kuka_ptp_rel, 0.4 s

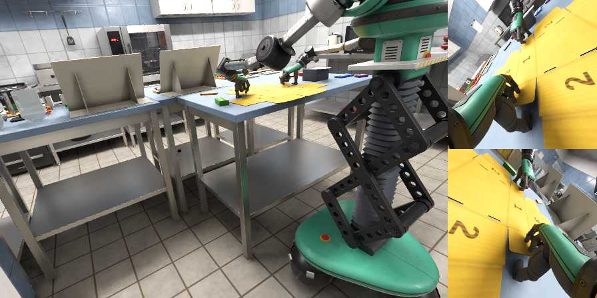R joints 52 24 -39 45 89 -61 -79, 618 -173 861, 15 14 -98, 33 92 19, 27, tips 16 18 107, 16 76 108, 6 43 74, -10 40 66, -22 39 60. L joints 48 17 -22 45 74 -67 -81, 617 162 861, 15 -16 -98, -32 93 -20, 26, tips 17 -19 106, 16 -76 107, 6 -44 74, -10 -40 66, -21 -39 60. Torso joints 332. Base. Camera -402 911 1117, 79 -46 -40, -54 -84 -9

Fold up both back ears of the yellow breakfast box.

R: PTP_REL {A1 0.92, A2 -1.59, A3 -1.73, A4 1.64, A5 -2.01, A6 -1.02, A7 3.35}
R: GRIP(29.1)
R: SET_thumb({thumb_x -0.8, thumb_y -0.9, thumb_z -0.5})
L: PTP_REL {A1 1.25, A2 -1.80, A3 -1.84, A4 0.43, A5 -1.45, A6 -1.53, A7 2.00}
L: GRIP(28.7)
